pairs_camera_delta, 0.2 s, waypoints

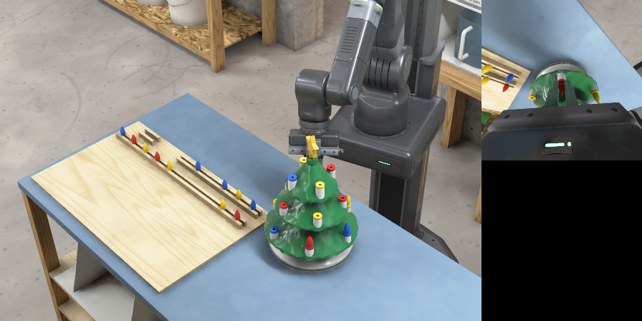R 166 50 1840, 1 95 33, 99 3 -11, 12. Base. Camera 1298, -4 -78 -63

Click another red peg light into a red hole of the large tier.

position x=+0 y=+0 z=+0 rotation rx=+0.1 ry=+0.0 rz=+0.1 grip=+14 | base forward=+0 left=+0 turn_left=+0.0
